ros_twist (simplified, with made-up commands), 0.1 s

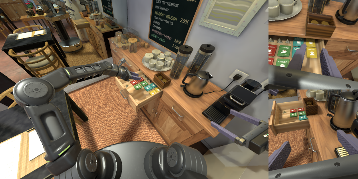R 208 -442 1070, 83 24 -50, 37 -91 18, 110. L 600 -70 998, 26 -79 -56, -95 -32 1, 35. Camera 48 -5 1510, 64 -4 -77, -6 -100 0

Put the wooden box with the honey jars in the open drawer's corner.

right_twist: {linear: {x: 0.001, y: -0.004, z: -0.002}, angular: {x: 0.00, y: 0.00, z: 0.00}}
right_gripper: {position: 0.110}
left_twist: {linear: {x: 0.108, y: -0.203, z: -0.001}, angular: {x: 0.30, y: 0.09, z: 0.27}}
left_gripper: {position: 0.035}
